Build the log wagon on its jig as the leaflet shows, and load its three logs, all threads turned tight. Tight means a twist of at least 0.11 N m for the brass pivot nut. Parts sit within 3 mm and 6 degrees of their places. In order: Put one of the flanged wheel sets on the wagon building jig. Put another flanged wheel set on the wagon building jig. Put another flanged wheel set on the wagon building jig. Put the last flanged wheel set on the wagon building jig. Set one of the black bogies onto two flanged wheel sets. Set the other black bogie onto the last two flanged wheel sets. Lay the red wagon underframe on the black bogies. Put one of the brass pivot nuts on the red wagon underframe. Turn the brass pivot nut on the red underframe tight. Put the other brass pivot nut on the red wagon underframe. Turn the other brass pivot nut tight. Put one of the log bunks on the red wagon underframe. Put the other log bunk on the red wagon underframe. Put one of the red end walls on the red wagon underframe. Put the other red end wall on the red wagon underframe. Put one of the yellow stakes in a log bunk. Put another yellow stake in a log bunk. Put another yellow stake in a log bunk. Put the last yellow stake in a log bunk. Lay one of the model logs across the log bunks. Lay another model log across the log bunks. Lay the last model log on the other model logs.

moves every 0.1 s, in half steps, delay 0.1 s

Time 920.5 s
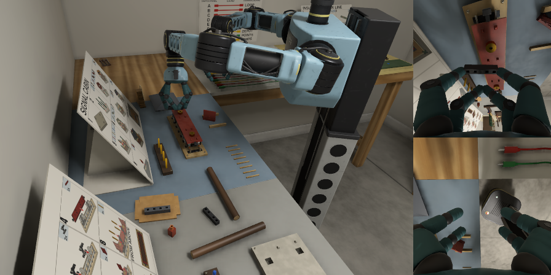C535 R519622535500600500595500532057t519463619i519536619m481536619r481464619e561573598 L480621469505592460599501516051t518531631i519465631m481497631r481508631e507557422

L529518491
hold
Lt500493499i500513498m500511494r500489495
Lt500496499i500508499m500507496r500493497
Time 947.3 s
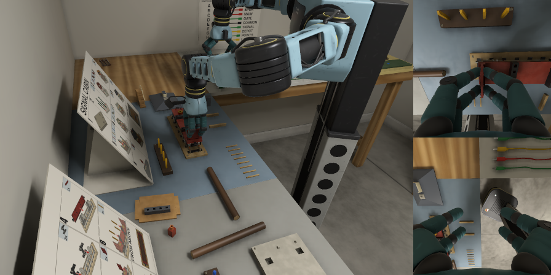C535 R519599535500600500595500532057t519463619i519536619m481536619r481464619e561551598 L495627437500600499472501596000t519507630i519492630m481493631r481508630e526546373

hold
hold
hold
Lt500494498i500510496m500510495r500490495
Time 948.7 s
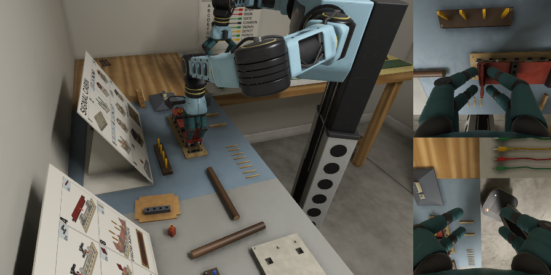C535 R518600534500600500595500532057t519463619i519536619m481536619r481464619e561551598 L494627437500600498472501596015t519516631i519485631m481485631r481515631e526546373

L503484500
L502472501
L499452507
L496438520
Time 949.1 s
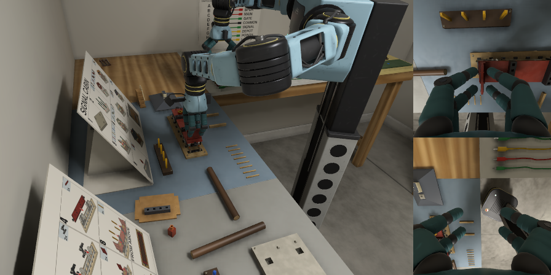C535 R518600534500600500595500532057t519463619i519536619m481536619r481464619e561551598 L494624437500600499472501596015t519516631i519485631m481485631r481515631e527546373

L488434548503500500500
L481442571
L480458575
L483474565
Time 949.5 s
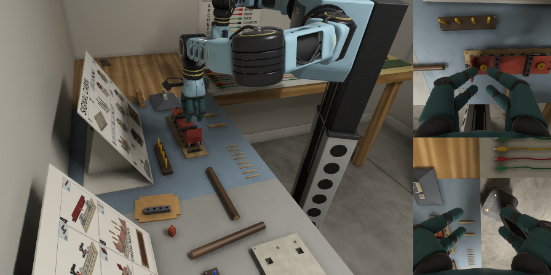C535 R518599534500600500595500532057t519463619i519536619m481536619r481464619e561551598 L492614445500600500472500596015t519516631i519485631m481485631r481515631e524543376

L490486542
hold
hold
hold
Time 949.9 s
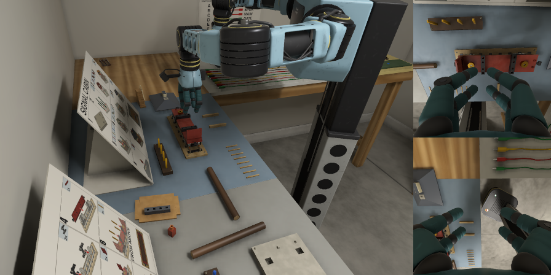C535 R518600535500600500595500532057t519463619i519536619m481536619r481464619e561551598 L490612452500600500472500596015t519516631i519485631m481485631r481515631e519542382

hold
L503500500
B503499505
B511495517
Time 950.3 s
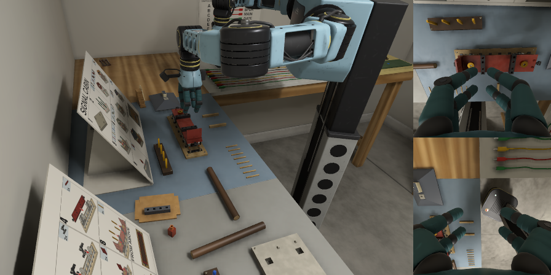C535 R518600534500600500595500532057t519463619i519536619m481536619r481464619e561551598 L490612452500600500472500596015t519516631i519485631m481485631r481515631e519542382

B521491533
B530487547
B538484558
B544482567
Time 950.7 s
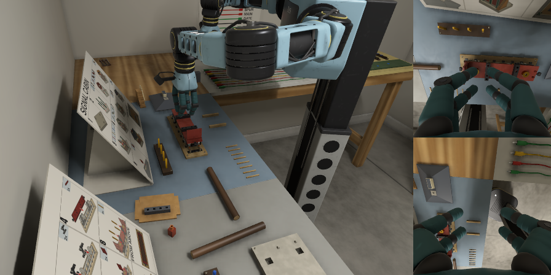C535 R504599531500600500591500542057t519463619i519536619m481536619r481464619e543551598 L485612445500600500462500592015t519516631i519485631m481485631r481515631e520542380

B548482573
B548482574
B546482572
B542483565
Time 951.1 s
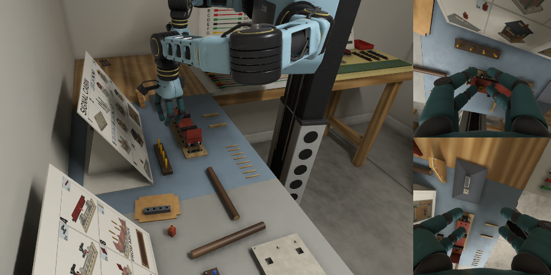C535 R475600519500600500580500560057t519463619i519536619m481536619r481464619e501551593 L475612432500600500443500582015t519516631i519485631m481485631r481515631e523542375

B536485556
B528489543
B519492529
B509496513
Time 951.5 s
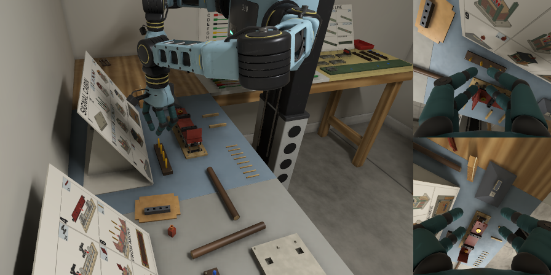C535 R457600507500600500570500571057t519463619i519536619m481536619r481464619e469550583 L470612421500600500431500573015t519516631i519485631m481485631r481515631e527542371

hold
hold
hold
hold
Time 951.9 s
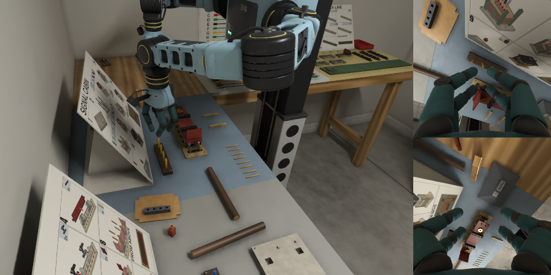C535 R457599506500600500569500572057t519463619i519536619m481536619r481464619e464550582 L470611420500600500431500572015t519516631i519485631m481485631r481515631e527542371

hold
Rt500499501i500502501m500502501r500499501
Rt500493506i500508506m500508506r500492506
Rt500482511i500518511m500518511r500482511
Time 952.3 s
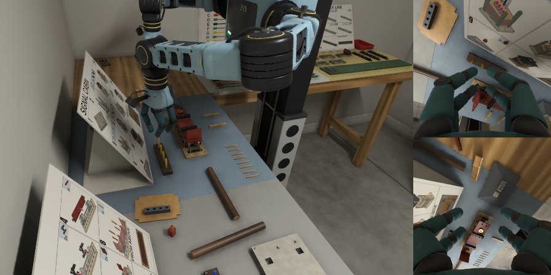C535 R456600506500600500569500572058t519463620i519537620m481537620r481463619e464551582 L469612419500600500431500572015t519516631i519485631m481485631r481515631e527542371

Rt500475510i500521511m500521511r500479511
Rt500479506i500518507m500518507r500482507
Rr500489503
Ri500509500m500509500r500491500
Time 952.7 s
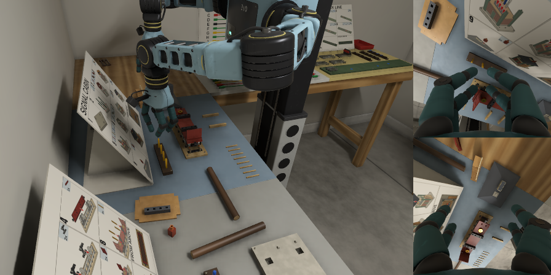C535 R456600506500600500569500572107t519436631i519559631m481559631r481441631e464551582 L470612419500600500431500572015t519516631i519485631m481485631r481515631e527542371

Rt500499500r500494500
hold
R499492502t500511500i500488500m500488500r500513500
R490478505t500512500r500512500
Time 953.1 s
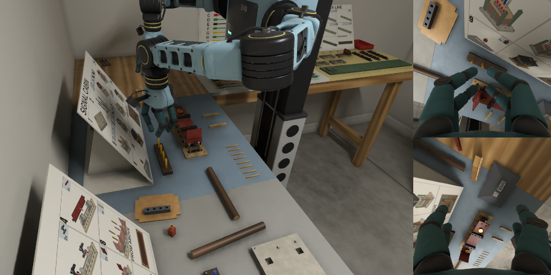C535 R456599506500600500569500572112t519435631i519566631m481566631r481434631e464551582 L470612420500600500431500572015t519516631i519485631m481485631r481515631e527542371

R471464512500498500500t500511500i500488500m500488500r500511500
R442454524500496500500t500511500i500489500m500489500r500510500
R412460535500494500500t500511500i500489500m500489500r500511500
R387474545500492500500t500511500i500489500m500489500r500511500
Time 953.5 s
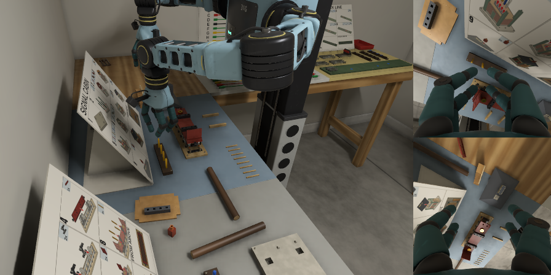C535 R450594508500600500568500573084t519450631i519550631m481550631r481449631e465549582 L470612419500600500431500572015t519516631i519485631m481485631r481515631e527542371

R372496550500490500500t500511500i500489500m500489500r500511500
R368524552500488503500t500511500i500489500m500489500r500511500
R375552550500488503500t500511500i500489500m500489500r500511500
R387582545500488503500t500512500i500488500m500488500r500511500
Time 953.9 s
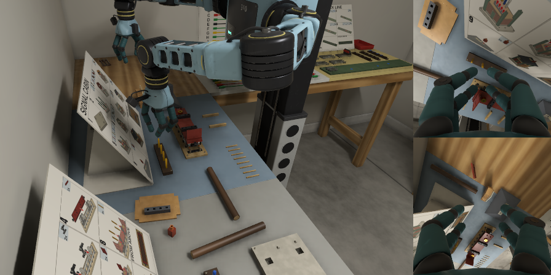C535 R427595517501600499563500577054t519466631i519536631m481536632r481464632e465549583 L470612420500600500431500572015t519516631i519485631m481485631r481515631e527542371

R406606538500486503500t500512500i500488500m500488500r500512500
R426626531500486503500t500513500i500488500m500488500r500512500
R448634524502488504500t500506499i500488499m500488499r500513499
R467630517502490504500t500506499i500494499m500494499r500506499
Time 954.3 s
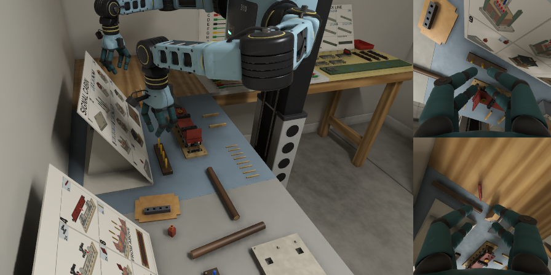C535 R415611521502600500558499581029t519479632i519524632m481524632r481475632e464553581 L470612420500600500431500572015t519516631i519485631m481485631r481515631e527542371

R482614508500492506500t500501500
R493590505499494504500t500505499i500495498m500495498r500505498
R499564502t500501500i500498500m500498500r500503500
R503536500t500503499i500495499m500495499r500505499
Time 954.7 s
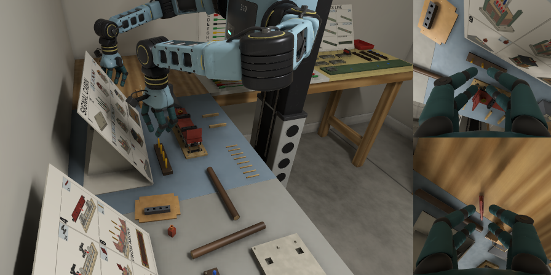C535 R411628523501600500555500584019t519483631i519518630m481518630r481481630e463559578 L470612420500600500431500572015t519516631i519485631m481485631r481515631e527542371

Rt500499501i500500501m500500501r500500501
Rt500502499i500497499m500497499r500503499
Rt500499501i500502501m500502501r500499501
hold
Ri500502501m500502501
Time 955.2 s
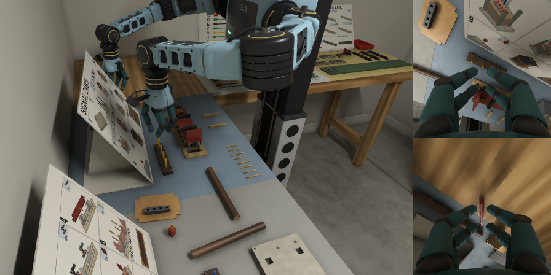C535 R411632523500600500554500584017t519483631i519517631m481517631r481483631e464561577 L470612420500600500431500572015t519516631i519485631m481485631r481515631e527542371

hold
hold
R504498498
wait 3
R501506498
R501516498501500498500e494498489
R503526497e493504486
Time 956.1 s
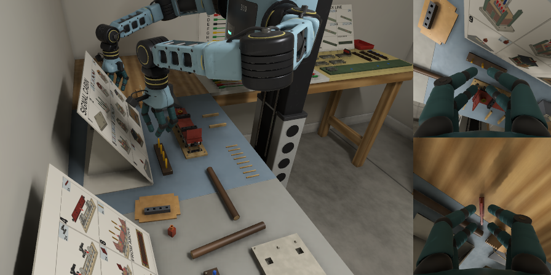C535 R411632523500600500554501584019t519483631i519517631m481517631r481482631e464561577 L470612420500600500431500572015t519516631i519485631m481485631r481515631e527542371

R501530498
R504530498
R503526500
hold
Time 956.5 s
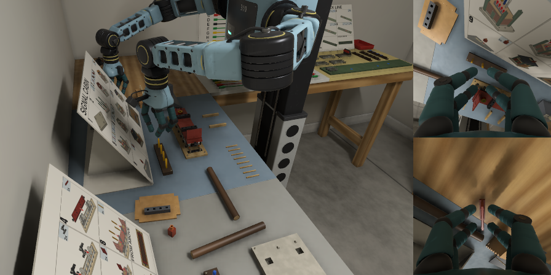C535 R411636523501600500554499584019t519483631i519517631m481517631r481482631e463562576 L470612420500600500431500572015t519516631i519485631m481485631r481515631e527542371

hold
hold
Rt500506500i500495500m500495500r500505500
hold
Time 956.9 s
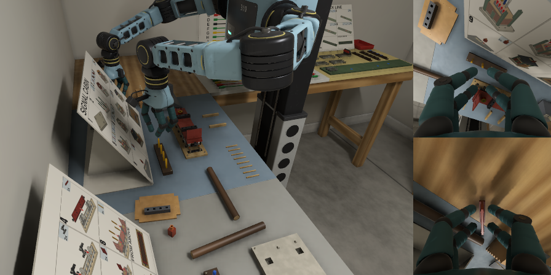C535 R411639522500600500554500584019t519483631i519517631m481517631r481483631e463562575 L470612420500600500431500572015t519516631i519485631m481485631r481515631e527542371

Rt500506500m500495500r500505500
Rt500506500i500495500m500495500r500505500
Rt500506500i500495500m500495500r500505500
Rt500506500i500495500m500495500r500505500
